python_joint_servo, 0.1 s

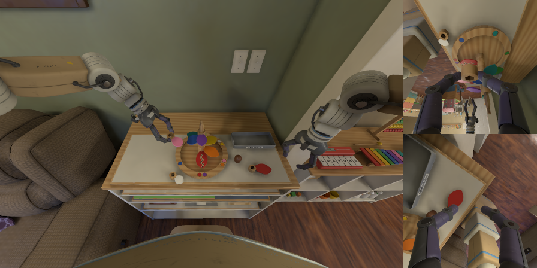R joints 107 51 -118 106 -72 6 -68, 370 -364 163, 0 0 -100, -86 -52 0, 43, tips 0 -30 146, 0 29 147. L joints 102 26 -114 79 -48 34 -36, 457 131 211, -7 -50 -86, 99 -14 0, 25, tips 0 21 145, 0 -21 146. Torso joints 627. Base. Head 0 49. Camera 95 0 633, 66 0 -75, 0 -100 0
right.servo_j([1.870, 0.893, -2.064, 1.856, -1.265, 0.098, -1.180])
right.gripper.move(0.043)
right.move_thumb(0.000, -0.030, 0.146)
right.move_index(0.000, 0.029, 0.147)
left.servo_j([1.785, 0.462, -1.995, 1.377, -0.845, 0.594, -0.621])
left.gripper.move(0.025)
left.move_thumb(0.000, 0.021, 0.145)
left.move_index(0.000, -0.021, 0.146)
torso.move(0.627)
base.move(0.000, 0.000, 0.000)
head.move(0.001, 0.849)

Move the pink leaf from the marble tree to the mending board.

right.servo_j([1.870, 0.893, -2.064, 1.857, -1.265, 0.098, -1.179])
right.move_thumb(0.000, -0.031, 0.146)
right.move_index(0.000, 0.030, 0.147)
left.servo_j([1.664, 0.479, -2.066, 1.309, -0.772, 0.587, -0.769])
left.gripper.move(0.010)
left.move_thumb(0.000, 0.005, 0.140)
left.move_index(0.000, 0.003, 0.137)
head.move(0.002, 0.848)
